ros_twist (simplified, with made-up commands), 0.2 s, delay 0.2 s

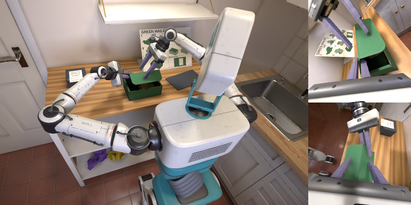R 512 84 181, 4 50 -86, 99 7 9, 70. L 552 143 133, 45 -73 -51, -76 -2 -65, 9. Base. Camera -276 339 767, 65 -29 -71, -32 -94 9

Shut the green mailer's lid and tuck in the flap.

right_twist: {linear: {x: 0.018, y: 0.006, z: -0.021}, angular: {x: 0.01, y: -0.67, z: 0.01}}
right_gripper: {position: 0.045}
left_twist: {linear: {x: 0.000, y: 0.000, z: 0.000}, angular: {x: 0.00, y: 0.00, z: 0.00}}
left_gripper: {position: 0.005}
cmd_vel: {linear: {x: 0.000, y: 0.000}, angular: {z: 0.00}}
